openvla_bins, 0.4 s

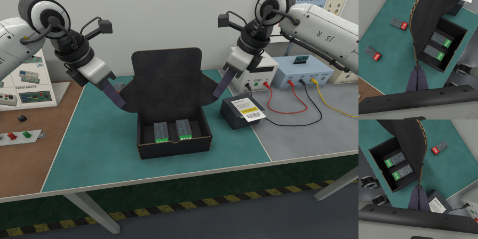R 126 -87 552, -26 55 79, 50 -63 60, 2. L -182 -53 519, 21 50 84, 74 49 -47, 2. Base. Head -8 46. Camera 505, 0 -70 -72

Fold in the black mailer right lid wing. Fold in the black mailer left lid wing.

119 137 120 128 167 169 0 141 133 123 127 87 86 0 128 128 128 128 128
